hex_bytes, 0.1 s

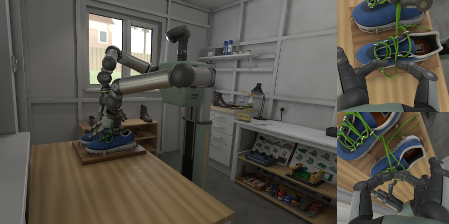R -313 249 1093, 15 99 -4, 99 -15 -1, 0, tips 0 -9 130, 23 84 142, 0 6 132, -23 78 145. L -290 309 1020, -21 81 54, 94 1 35, 15, tips 0 17 129, 23 -102 129, 0 -16 131, -23 -102 130. Base. Camera 1216, 1 17 99, 100 -5 0

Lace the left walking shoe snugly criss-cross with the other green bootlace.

8867CE7C281D80B85BFFF800800800800800800800800800800800800800800800800800800E17800800800800800800800800800800800800800800800
